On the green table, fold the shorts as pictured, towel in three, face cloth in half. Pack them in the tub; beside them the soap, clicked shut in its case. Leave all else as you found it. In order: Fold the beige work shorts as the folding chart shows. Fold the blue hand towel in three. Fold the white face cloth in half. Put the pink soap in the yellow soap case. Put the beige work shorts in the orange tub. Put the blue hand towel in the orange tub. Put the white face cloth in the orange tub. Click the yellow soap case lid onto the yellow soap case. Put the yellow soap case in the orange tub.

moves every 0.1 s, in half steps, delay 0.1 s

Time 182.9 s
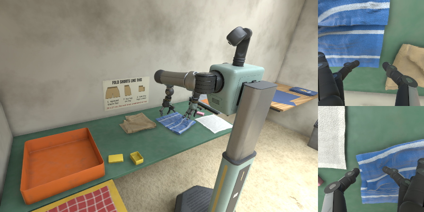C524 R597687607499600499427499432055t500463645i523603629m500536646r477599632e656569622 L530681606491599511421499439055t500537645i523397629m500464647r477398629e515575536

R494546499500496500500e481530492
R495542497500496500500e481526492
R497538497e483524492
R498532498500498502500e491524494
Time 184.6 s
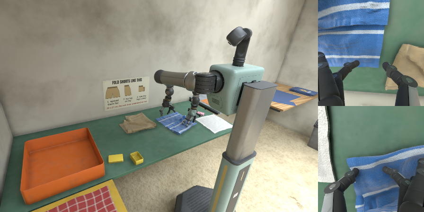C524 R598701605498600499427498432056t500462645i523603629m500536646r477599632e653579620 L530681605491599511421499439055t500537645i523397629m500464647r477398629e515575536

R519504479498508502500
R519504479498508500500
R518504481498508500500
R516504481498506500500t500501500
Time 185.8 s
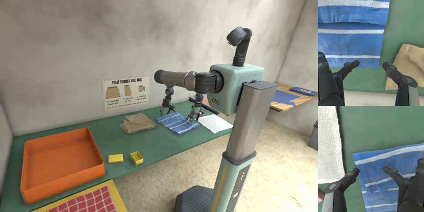C524 R603690601498600500421498439056t500463645i523603629m500536647r477599632e660573622 L531681606491599511421499439055t500537645i523397629m500464647r477398629e515575536

R488450526500496498500
R489458524
R489466522
R496482511
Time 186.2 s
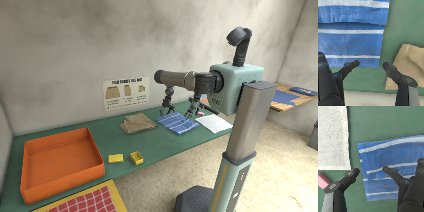C524 R600679606499600500422499437056t500463645i523603629m500536647r477599632e660566622 L530681606491599511421499439055t500537645i523397629m500464647r477398629e515575536

R500492502
hold
R500498498500498500500
hold
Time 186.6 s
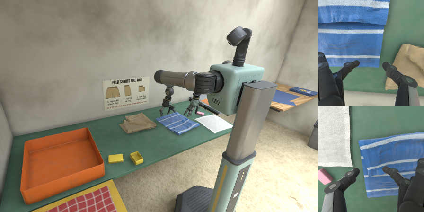C524 R599677608499600500422499437056t500463645i523603629m500536647r477599632e660564622 L530681606491599511421499439055t500537645i523397629m500464647r477398629e515575536

hold
hold
Lt500506501i500504503m500494501r500504503
Lt500516504i500513510m500483503r500513510
Lt500531502i500518512m500474502r500522514
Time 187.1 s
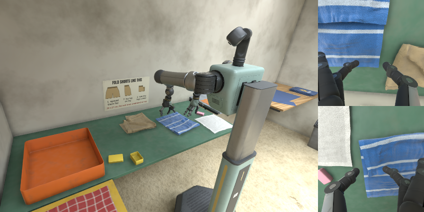C524 R599677608499600500423499436056t500463645i523603629m500536647r477599632e660564622 L530681606491599511421499439060t500539646i523400631m500462647r477400631e515575536

Lt500531500i500524514m500468499r500524514
Lt500526496r500518509
Lt500514496m500486497
Lt500507498r500504502
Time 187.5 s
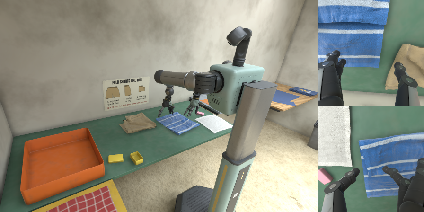C524 R599677608499600500423499436056t500463645i523603629m500536647r477599632e660564622 L530681606491599511421499439124t500571647i523423645m500429648r477424645e515575536

hold
Rt500499500r500504497
Rt500494502i500496504m500505501r500500499
Rt500482504i500487510m500518503r500491507
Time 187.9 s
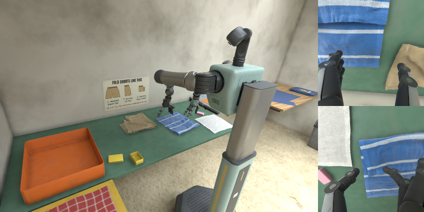C524 R599677608499600500423499436056t500462645i523603629m500536647r477600631e660564622 L530681606491599511421499439126t500576645i523425647m500426647r477426647e515575536

Rt500473502i500479514m500526501r500479513
Rt500470499i500480513m500532498r500476514
Ri500482509r500482509
Rm500514497r500490504
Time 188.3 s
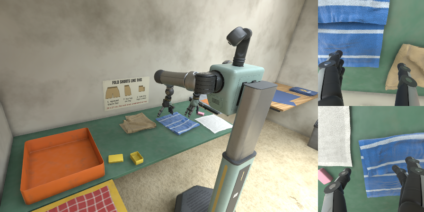C524 R599677608499600500423499436111t500436648i523583643m500565649r477580644e660564622 L530681606491599511421499439126t500576645i523425647m500426647r477426647e515575536

Rt500491498
Rt500494498
Rm500501500
B507500500
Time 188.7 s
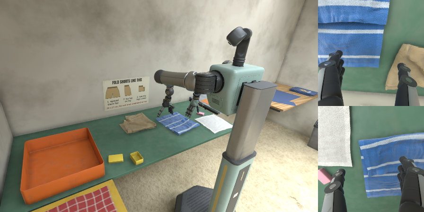C524 R599677608499600500423499436126t500426646i523575646m500574646r477574646e660564622 L530681606491599511421499439126t500576645i523425647m500426647r477426647e515575536

B518500500
B529500500
R495504505 B533500500
B530500499
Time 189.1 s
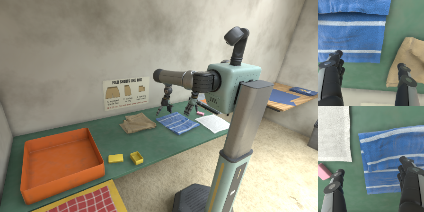C524 R595677615499600500423499436126t500425645i523575646m500574647r477574646e656564628 L526680612491599511421499439126t500576645i523425647m500426647r477426647e512575542

B521500499
R506492489502500500500 B509500500
hold
hold
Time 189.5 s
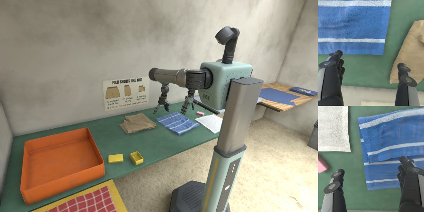C524 R590678622500600500423500436126t500424645i523575646m500574647r477574646e651564636 L521681620491599510421499439126t500576645i523425647m500426647r477426647e506575550

hold
hold
hold
hold
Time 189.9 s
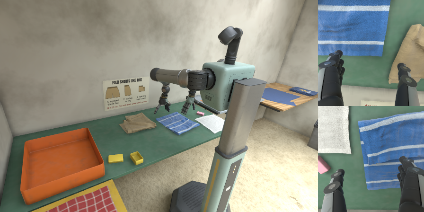C524 R591677621500600500423500436126t500424645i523575646m500574647r477574646e651564636 L522681619491599511421499439126t500576645i523425647m500426647r477426647e507575549

hold
hold
hold
hold
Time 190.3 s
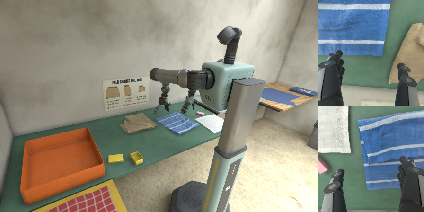C524 R591677621500600500423500436126t500424645i523575646m500574647r477574646e651564636 L522681619491599511421499439126t500576645i523425647m500426647r477426647e507575550

hold
hold
hold
hold
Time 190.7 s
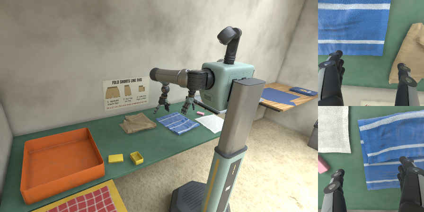C524 R591677622500600500423500436126t500424645i523575646m500574647r477574646e651564636 L522681619491599510421499439126t500576645i523425647m500426647r477426647e507575550

R498500502t500502500i500497500m500498500r500497500 L500500498t500498500i500502500m500502500r500502500
R492504509t500505500i500494500m500495500r500494500 L500502498t500495500i500506500m500505500r500505500
R487506512t500509500i500491500m500492500r500491500 L500504498498500500500t500492500i500509500m500508500r500508500
R487506514t500510500i500490500m500490500r500490500 L500504500498500498500t500490500i500510500m500510500r500510500
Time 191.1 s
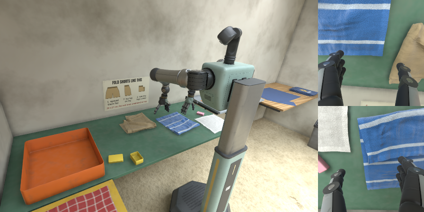C524 R589678623500600500423500436122t500429645i523568647m500569647r477568646e650565636 L522681619491599510421499439122t500571646i523431647m500431647r477431647e507576550

R487506514t500510500i500489500m500489500r500489500 L500504500498500498500t500490500i500510500m500511500r500511500
R484506515t500508500i500489500m500489500r500489500 L498506498t500492500i500511500m500511500r500511500
R482508517t500507500i500489500m500489500r500489500 L500506498498498500500t500493499i500511499m500511499r500511499
R482508517t500506500i500489500m500489500r500489500 L500506500t500494499i500511500m500511500r500511500
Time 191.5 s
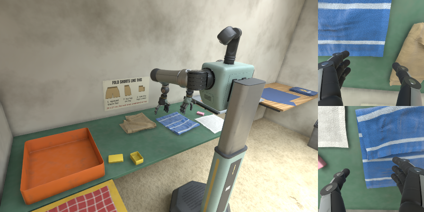C524 R586680626500600500423500436101t500439645i523557647m500558647r477557646e648566635 L522683619492599509421499439101t500562646i523442647m500443647r477443647e508576550

R482510519t500506499i500489500m500489499r500488500 L500506500498500498500t500494499i500510500m500511500r500511500
R479510520t500507499i500488500m500489500r500488500 L500508500498500498500t500493499i500511500m500512500r500511500
R479510520t500508499i500488500m500489500r500488500 L500508500498500498500t500492500i500512500m500512500r500512500
R479510522t500509500i500488500m500488500r500489500 L500508500497500497500t500491500i500512500m500512500r500512500
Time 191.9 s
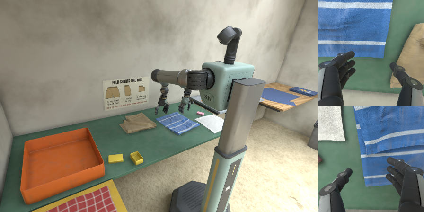C524 R582682631500600500423500436082t500445645i523544647m500545647r477543646e644568634 L522685620494600508422500438081t500555645i523455647m500456647r477456647e509578551

R479510522t500510500i500495500m500495500r500495500 L500506500t500490500i500505500m500505500r500505500
R479512522t500511500i500495500m500495500r500496500 L500508500498498500500t500490500i500505500m500505500r500505500
R477512522t500511500m500497500 L500508500498498500500t500490500i500503500
R477512524t500510500i500498500 L500508500498500498500t500490500
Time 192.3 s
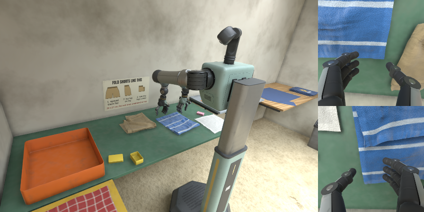C524 R577685636500600500423500436063t500456645i523536647m500537647r477536646e639570633 L521687621495600505422499437063t500545645i523463647m500464647r477464647e511579553

R477510524t500505500i500496500m500496500r500496500 L498508500498500498500t500498500i500502500m500502500r500502500
R479510522t500501500i500499500m500499500r500499500e466510487 L498508500497500497500t500490499i500507499m500507499r500507499
R479510522t500502500e466508485 L500508500t500498500i500501500m500501500r500501500
R479510522i500501500 L500508500498500500500t500496500i500501500m500501500r500501500
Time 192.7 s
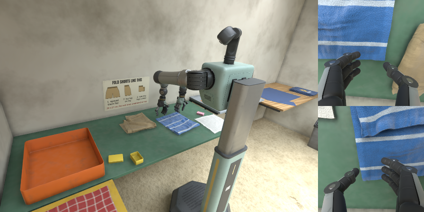C524 R572688642500600500423500436054t500462645i523533647m500534647r477533647e633573630 L521689621497600503422500438051t500537645i523468646m500468646r477468646e514581554

R479510520t500503500 L500508500498498500500i500497500m500497500r500497500
R479510520t500502500 L500506500498498498500t500499500i500498500m500498500r500498500
R481510521 L500506498498500498500
R484510517500502500500 L500506498498500500500
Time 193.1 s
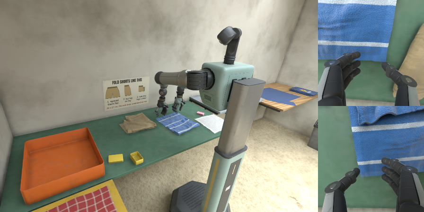C524 R567691647500600500423500436052t500464645i523534647m500534647r477534647e627575627 L521691622498600502422500437051t500535645i523466647m500467646r477466646e516583555

R484508515 L500506500498500500500
R486506516 L500504500
R487506514 L500504498498500498500
R487506512 L502504498
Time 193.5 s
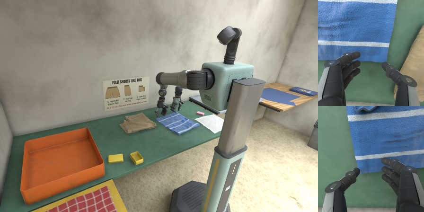C524 R563693651500600499422500437052t500464645i523534647m500534647r477534647e621579624 L520693622499600501422499437051t500535645i523466647m500466646r477466646e518584557

R489504512 L500504498498498500500
R492502509
R495502503 L501500496
hold
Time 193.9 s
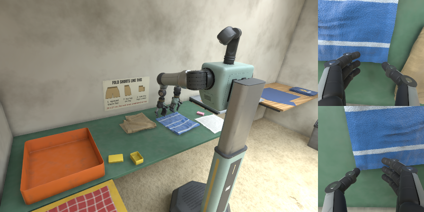C524 R560694654500600499422499437052t500464645i523534647m500534647r477534647e616582620 L520694622499600499423499436051t500535645i523466647m500466646r477466646e520585558

hold
hold
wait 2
R504496499
L503496497
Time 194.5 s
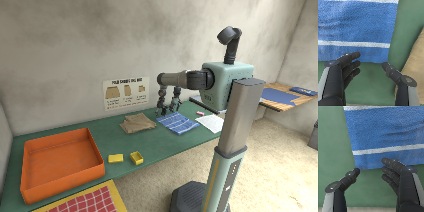C524 R560694654500600500422500437052t500464645i523534647m500534647r477534647e616582619 L520694622499600499423499436051t500535645i523466647m500466646r477466646e520585558

hold
hold
hold
R503502497 L499502496
R502508498 L499508496
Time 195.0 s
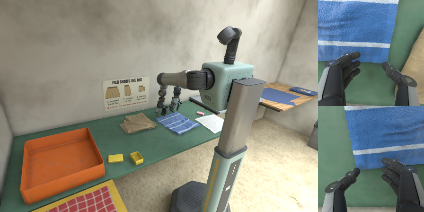C524 R560694654500600500422500437052t500464645i523534647m500534647r477534647e616582620 L520694622499600499423499436051t500535645i523466647m500466646r477466646e520585558

R500512498 L499512496500500498500
R500514498500500502500 L499514496
R500516498 L497514495502500498500
R502518498e481534473 L499516496
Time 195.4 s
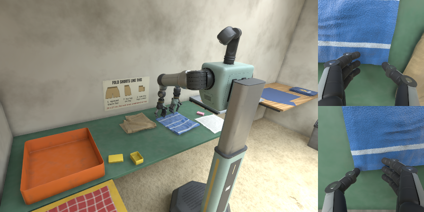C524 R560698654499600499422499437052t500464645i523534647m500534647r477534647e614585618 L520697622500600500423500436051t500535645i523466647m500466646r477466646e521587558

R502516500 L497516495
R502514498500500502500 L499514496
R502510498 L497510497
R503508497 L499508496502500498500
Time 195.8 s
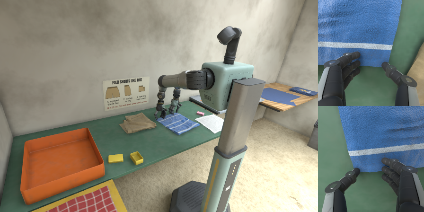C524 R560701655498600499422498437052t500464645i523534647m500534647r477534647e612590614 L519701622501600500423501436051t500535645i523466647m500466646r477466646e523590557

L501506496
L499506496500500500500
R503504497i500501500
L501504496t500501500m500499501
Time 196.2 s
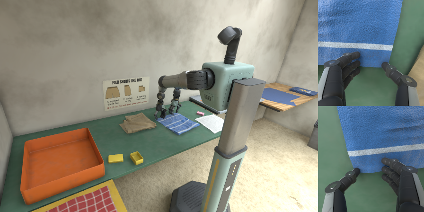C524 R560702655498600499422498437052t500464645i523533646m500534647r477534647e611591613 L519701622501600501423502437051t500535645i523466646m500466646r477466646e523590557

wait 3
Rt500502500i500499500m500499500r500498500 Lt500499500i500502500m500501500r500502500
R503504495t500504499i500498500m500498500 Lt500496500m500502500
R501504494t500512497i500494499m500494499r500494499 L503504497t500489498i500506499m500506499r500506499
R502502492t500520495i500490498m500489498r500490498 Lt500480495i500510498m500510498r500510498
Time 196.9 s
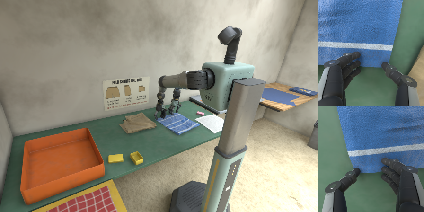C524 R559702655498600499422498437050t500465645i523533646m500533646r477532647e610592612 L519701622501600501423502437050t500535645i523467646m500467646r477468646e523590557

R502502492t500525493i500487498m500486498r500487498 L505504497t500475492i500514497m500514497r500513497
R503502495t500521494i500487498m500487498r500488498 Lt500479493i500514498m500514498r500512498
Ri500487498m500488498r500490498 L503502495t500485495i500512498m500514498r500510498
R507500497t500506500i500489499m500490499r500493499 L501500494t500494500i500510499m500510499r500506500
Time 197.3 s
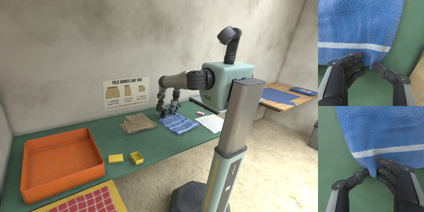C524 R558702654498600498423497437017t500489639i523524645m500523645r477519644e610592612 L520701623502600501423502436018t500512638i523477645m500476645r477481644e524591558

R507500497t500499502i500493500m500493499r500497500 L501502494t500501503i500506500
R507500497t500495504i500497501m500496500r500501502 L501502494t500505504i500502501m500507500r500500501
Rt500490505i500500501m500499501r500504502 Lt500505503i500500501m500505500r500499501
R507500497t500488505i500502501m500501501r500505502 L501502494t500506503i500498501m500503500r500498501
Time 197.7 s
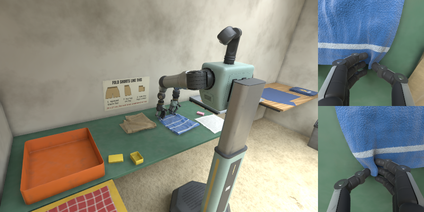C524 R558702654498600499423497437013t500489640i523518645m500520645r477516645e609592611 L520701623502600502423502437013t500511640i523484644m500480645r477484644e524591558

Rt500492504i500501501r500502501 L503502497t500509504i500497502m500497501r500497502
R505502495t500496502i500502501m500501501r500502501 Lt500505503m500499501r500497502
R505502495t500503500i500499500m500499500r500498500 L503502497t500499501i500500501m500501501r500500501
R503502495t500511497i500495499m500494499r500494499 Lt500489496i500504499m500505499r500505498
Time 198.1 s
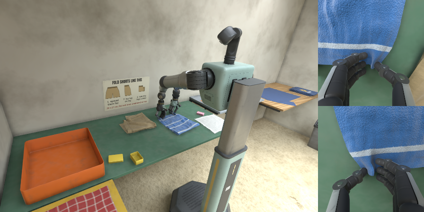C524 R558702654498600499423498437021t500482644i523519646m500521646r477519646e609592611 L520701623501600501423502436019t500517643i523483646m500480645r477481646e525591558

R504502493t500519492i500491498m500490497r500489497 L505504497t500481491i500509497m500510497r500511496
R504502493t500520490i500489497m500488496r500488496 Lt500481491i500510497m500511497r500511496
R505502495t500516492i500490497m500489497r500490497 L503502495
R505500495t500511495i500491497m500488497r500493498 L503500495t500491497i500506499m500509498r500505499
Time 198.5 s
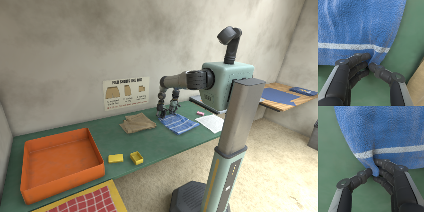C524 R557702653498600499423497437003t500496639i523513644m500517645r477509643e609592611 L521701624502600501423502437000t500502637i523491643m500485644r477491643e526591559

Ri500492498 L503500497i500505499m500510498r500504500
R505500497t500509496 Li500504499m500511497
Rt500510495i500493498m500487497r500498500 L503500497t500494498i500504499m500511497r500504500
R505500495t500511495 L503502497t500493497m500512496
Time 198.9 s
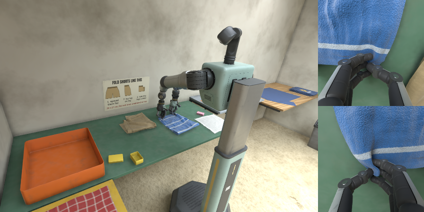C524 R556702653498600499422498437002t500497639i523510644m500516645r477504642e608592610 L521701624501600501423502436000t500499637i523496642m500486645r477495642e527591559

Li500503499r500503499
Ri500493498m500486496r500498500 Lt500492497i500503500m500513496
Rt500512494 Lr500502500
Ri500493498
Rm500485495r500498499 Lt500492496i500503499m500515495r500502500
Rt500513493i500493497 L503502495t500491495i500503499r500502499
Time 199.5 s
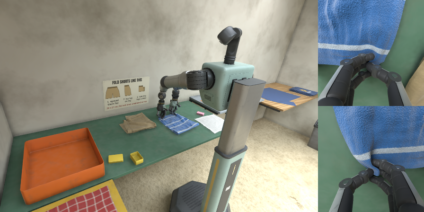C524 R556702653498600499422498437001t500498640i523508644m500517646r477501642e608592610 L521701624501600501423502436000t500498638i523499643m500485646r477499642e527591559

Ri500492497m500484495 L503496497i500503499
Rr500499500 L501492496
L501486496t500499499i500498501m500511496r500497502
L501482496t500508504i500493503m500507498r500493504
